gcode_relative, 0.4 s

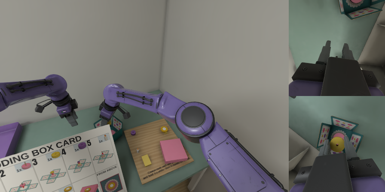R 624 115 124, 14 34 -93, 92 -40 0, 39. L 629 266 148, 2 -6 -100, -97 -24 0, 35. Base. Camera 136 -12 640, 79 -12 -61, -15 -99 0

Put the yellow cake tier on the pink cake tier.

T1 G91 G1 X0.8 Y0.1 Z-10.1 A-0.3 B-0.2 C0.6 S29.5
